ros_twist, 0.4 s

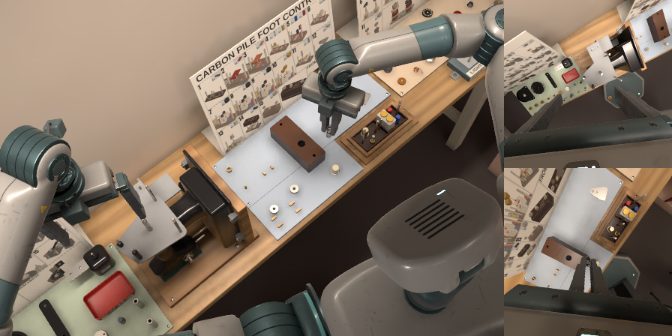R 529 -62 138, 1 1 -100, -74 -68 -1, 11. L 361 451 401, 0 0 -100, 0 -100 0, 128. Base. Camera -54 238 1260, 44 -7 -90, -33 -94 -9

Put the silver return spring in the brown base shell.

right_twist: {linear: {x: 0.016, y: -0.213, z: -0.010}, angular: {x: -0.01, y: 0.02, z: -0.60}}
right_gripper: {position: 0.000}
left_twist: {linear: {x: 0.000, y: 0.000, z: 0.000}, angular: {x: 0.00, y: 0.00, z: 0.00}}
left_gripper: {position: 0.128}
cmd_vel: {linear: {x: 0.000, y: 0.000}, angular: {z: 0.000}}
